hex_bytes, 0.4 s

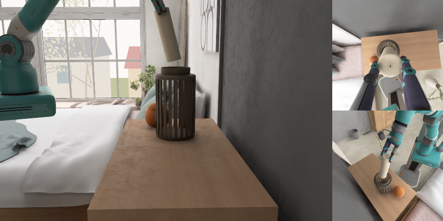R -18 -130 1047, 42 91 -1, -4 0 -100, 45, tips 0 -26 132, 10 33 132, -10 34 132. Camera 320, 0 21 98, 100 1 0

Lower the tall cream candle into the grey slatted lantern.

7EB7CFA237FB758802B78800800800800800800800800800
